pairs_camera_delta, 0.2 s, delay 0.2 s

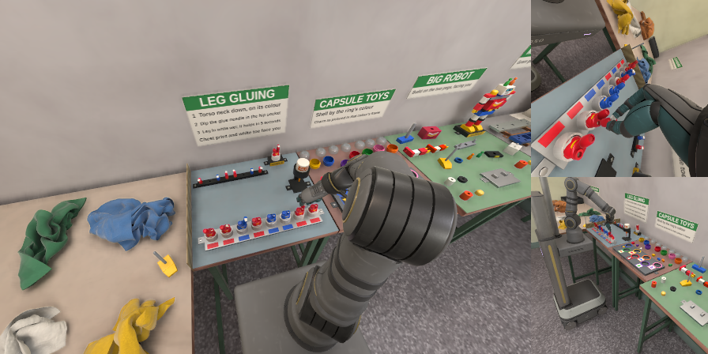R 129 87 655, -8 41 91, -97 17 -17, 1, tips 13 28 105, 14 47 106, 5 37 57. Base. Head -15 48. Camera 1442, 0 -67 -74

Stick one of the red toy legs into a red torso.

position x=+1 y=+5 z=+6 grip=-1 thumb thumb_x=+1 thumb_y=+6 thumb_z=-1 index index_x=+1 index_y=-7 index_z=-3 middle middle_x=+0 middle_y=+0 middle_z=+0 | base forward=+0 left=+0 turn_left=+0.0
